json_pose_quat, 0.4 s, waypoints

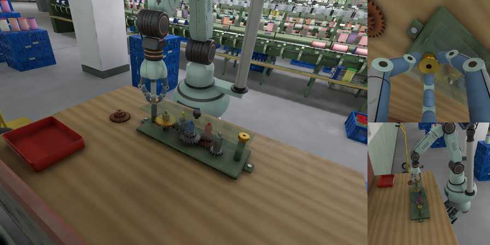R 351 30 114, 0 0 -100, -15 99 0, 25, tips 0 -20 146, 18 10 146, -18 11 146. Base. Camera 841 449 446, -72 -42 -55, -54 84 8
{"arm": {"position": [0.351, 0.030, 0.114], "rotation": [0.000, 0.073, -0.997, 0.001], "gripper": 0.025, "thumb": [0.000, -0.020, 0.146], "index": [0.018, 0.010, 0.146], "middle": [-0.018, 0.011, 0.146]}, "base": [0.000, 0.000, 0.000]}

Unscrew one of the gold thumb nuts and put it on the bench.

{"arm": {"position": [0.351, 0.030, 0.115], "rotation": [0.000, 0.499, -0.867, 0.001], "gripper": 0.010, "thumb": [0.000, 0.002, 0.135], "index": [-0.007, -0.006, 0.129], "middle": [0.008, -0.004, 0.129]}}
